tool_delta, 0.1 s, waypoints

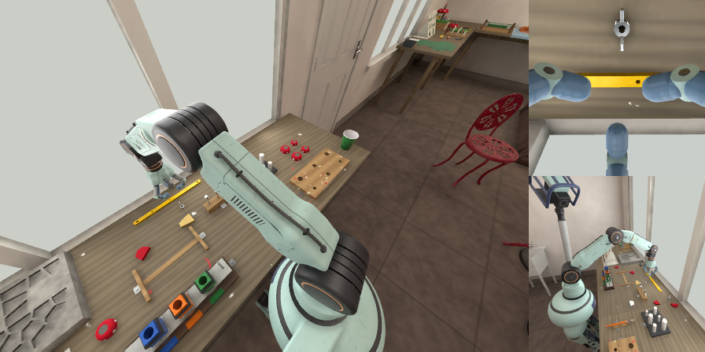R -394 619 427, 0 100 0, -96 0 -27, 42, tips 0 -29 132, 25 14 132, -25 15 132. Base. Camera 725, 0 78 63, 100 0 0

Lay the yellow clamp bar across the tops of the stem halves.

R481536528499499499501t500500500i500500500m500500500 B500500500
